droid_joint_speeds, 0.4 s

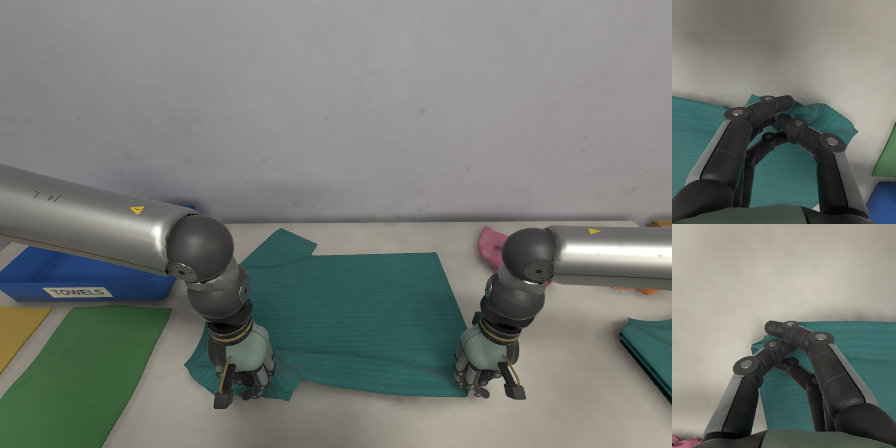R joints 104 57 -123 130 -73 4 70, 330 -274 80, -21 1 -98, -1 100 1, 0, tips 0 6 141, 23 -11 141, 0 20 153, -23 -11 140. L joints 109 37 -114 138 -69 9 99, 314 154 135, -16 0 -99, -1 100 0, 0, tips 0 1 141, 23 2 143, 0 -15 148, -23 3 141. Torso joints 739. Base. Head 0 42. Camera 138 -1 672, 74 0 -67, 0 -100 0

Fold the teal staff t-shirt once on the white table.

[0.01, 0.06, -0.08, 0.16, 0.07, -0.22, 0.08, 1.00, 0.000, 0.000, 0.000, 0.000, 0.000, 0.000, 0.000, 0.000, 0.000, 0.000, 0.000, 0.000, -0.05, -0.08, -0.07, 0.22, 0.05, -0.34, 0.26, 1.00, 0.000, 0.000, 0.000, 0.000, 0.000, 0.000, 0.000, 0.000, 0.000, 0.000, 0.000, 0.000, -0.002, 0.000, 0.000, 0.000, 0.00, 0.00]
